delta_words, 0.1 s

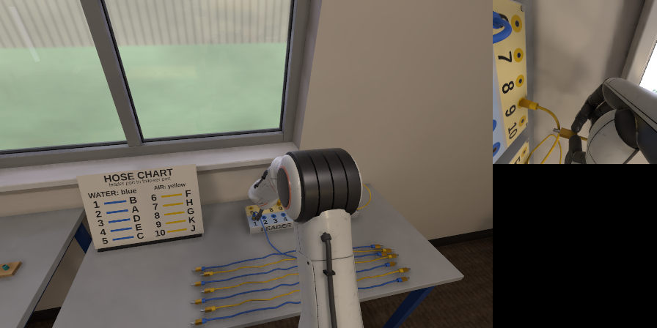R 194 628 770, 79 49 38, -42 -3 91, 0, tips 21 51 155, 26 77 158, 9 64 88, -14 62 79, -32 60 71. Base. Camera 774, 0 56 83, 100 0 0

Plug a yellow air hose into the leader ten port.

R down 5t500510495i502487492m500500500r500500500l500500499 B500500500
